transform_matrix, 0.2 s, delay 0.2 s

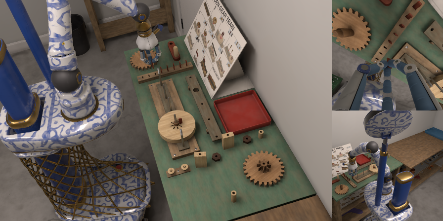R 372 192 960, 1 1 -100, 28 -96 -1, 2, tips 0 -9 146, 9 4 147, -8 4 147. Base. Camera 488 -1097 2092, -5 66 -75, 99 -8 -13
matrix: 0.960 0.280 0.007 0.372 0.280 -0.960 0.009 0.192 0.009 -0.006 -1.000 0.960; gripper: 0.002; thumb: 0.000 -0.009 0.146; index: 0.009 0.004 0.147; middle: -0.008 0.004 0.147
base: 0.000 0.000 0.000

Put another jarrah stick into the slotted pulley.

matrix: 0.794 0.608 -0.001 0.361 0.608 -0.794 0.003 0.105 0.001 -0.003 -1.000 0.980; gripper: 0.000; thumb: 0.000 -0.008 0.146; index: 0.005 0.003 0.145; middle: -0.005 0.003 0.145
